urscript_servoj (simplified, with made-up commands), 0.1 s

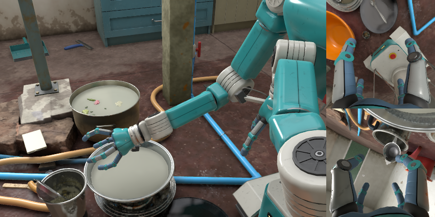R joints 34 22 -7 80 -35 -24 -11, 670 -353 281, 93 -14 -35, 25 92 29, 90, tips 0 -54 123, 51 0 123, 0 49 123, -50 0 123. L joints 100 10 -76 117 -108 99 36, 285 -54 441, 0 0 -100, 0 -100 0, 126, tips 0 73 123, 73 0 123, 0 -73 123, -73 0 123. Torso joints 7. Camera 692 385 895, -26 -80 -54, -95 32 -1
right: servoj([0.5854, 0.3865, -0.1251, 1.3963, -0.6100, -0.4187, -0.1919])
right: rq_move(73)
right: set_thumb([0.000, -0.054, 0.123])
right: set_index([0.051, 0.000, 0.123])
right: set_middle([0.000, 0.049, 0.123])
right: set_ring([-0.050, 0.000, 0.123])
left: servoj([1.7518, 0.1827, -1.3327, 2.0409, -1.8819, 1.7212, 0.6232])
left: rq_move(0)
left: set_thumb([0.000, 0.073, 0.123])
left: set_index([0.073, 0.000, 0.123])
left: set_middle([0.000, -0.073, 0.123])
left: set_ring([-0.073, 0.000, 0.123])
set_torso([0.007])

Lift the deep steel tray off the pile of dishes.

right: servoj([0.5134, 0.4565, -0.2107, 1.4939, -0.6675, -0.4876, -0.3155])
right: rq_move(87)
right: set_thumb([0.000, -0.048, 0.123])
right: set_index([0.048, 0.000, 0.123])
right: set_middle([0.000, 0.048, 0.123])
right: set_ring([-0.048, 0.000, 0.123])
